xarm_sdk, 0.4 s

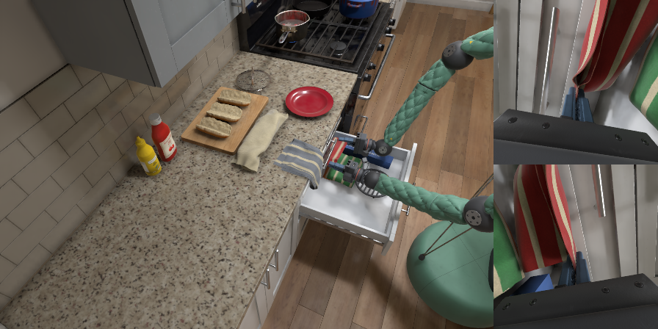R 795 -145 127, 99 13 -4, 4 0 100, 4. L 782 33 128, 100 -6 -3, -3 0 -100, 4. Base. Camera 567 1069 1366, 37 -53 -76, -87 -49 -8
right.set_servo_cartesian([794.6, -145.5, 127.4, 92.2, -0.3, 97.6])
right.set_gripper_position(32)
left.set_servo_cartesian([782.1, 33.5, 128.1, -91.9, 0.0, -93.7])
left.set_gripper_position(28)
base.move(0.0, 0.0, 0.0)

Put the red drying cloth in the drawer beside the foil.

right.set_servo_cartesian([769.5, -145.3, 121.5, 96.9, 0.1, 97.0])
right.set_gripper_position(3)
left.set_servo_cartesian([759.0, 33.4, 122.3, -96.4, -1.1, -94.3])
left.set_gripper_position(0)
base.move(-0.1, -0.2, 0.0)
